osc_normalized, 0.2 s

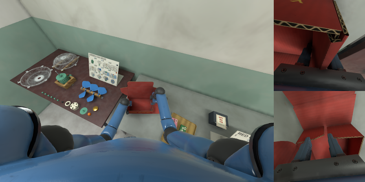R 512 -123 83, 10 13 -99, -99 -5 -11, 45. L 497 125 22, 38 -1 -92, -1 100 -1, 41. Base. Camera 92 6 912, 54 4 -84, 7 -100 0

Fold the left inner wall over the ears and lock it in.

[0.000, 0.000, 0.000, 0.000, 0.000, 0.000, 0.05, 0.028, 0.011, 0.025, 0.051, -0.117, 0.005, 0.14, 0.000, 0.000, 0.000]
